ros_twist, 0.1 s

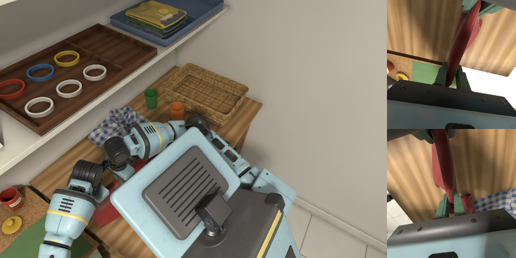R 559 -37 956, 11 0 -99, 99 -1 11, 12. L 569 77 956, 11 0 -99, -99 1 -11, 21. Base. Camera 74 288 1867, 33 -59 -74, -83 -56 7

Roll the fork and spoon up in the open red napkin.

right_twist: {linear: {x: 0.091, y: 0.007, z: -0.070}, angular: {x: -0.02, y: -0.09, z: -0.01}}
right_gripper: {position: 0.010}
left_twist: {linear: {x: 0.094, y: -0.005, z: -0.071}, angular: {x: -0.01, y: -0.10, z: -0.01}}
left_gripper: {position: 0.019}
cmd_vel: {linear: {x: 0.000, y: 0.000}, angular: {z: 0.00}}
